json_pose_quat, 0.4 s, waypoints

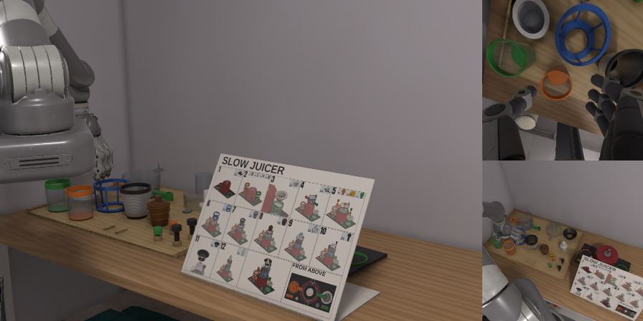R 179 579 152, 0 -1 -100, 83 -56 1, 99, tips 0 -62 176, 30 60 178, 0 60 178, -30 60 178. Base. Camera 63 -1300 595, 30 93 -22, 95 -31 -2
{"arm": {"position": [0.179, 0.579, 0.152], "rotation": [0.005, 0.883, 0.469, -0.001], "gripper": 0.099, "thumb": [0.000, -0.062, 0.176], "index": [0.030, 0.060, 0.178], "middle": [0.000, 0.060, 0.178], "ring": [-0.030, 0.060, 0.178]}, "base": [0.000, 0.000, 0.000]}

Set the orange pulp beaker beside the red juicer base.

{"arm": {"position": [0.162, 0.587, 0.127], "rotation": [0.003, 0.883, 0.470, -0.001]}}
